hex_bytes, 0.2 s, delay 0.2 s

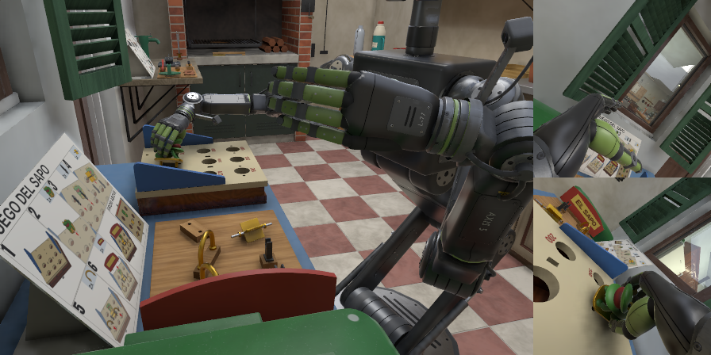R -304 412 1077, -35 81 -47, 0 -50 -86, 46, tips 15 15 124, 22 74 125, 4 77 125, -12 69 122, -28 71 109. L 60 88 453, -63 5 78, 75 29 59, 96, tips 15 12 123, 21 -106 124, 4 -106 125, -13 -107 122, -28 -104 102. Base. Camera 518, 0 41 91, 100 -1 0

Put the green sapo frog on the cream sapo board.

7FD8117CD93584A6D8ADB800800800800800800800800800800800800800800800800800800800800800000800800800800800800800800800800800800800800800800800800
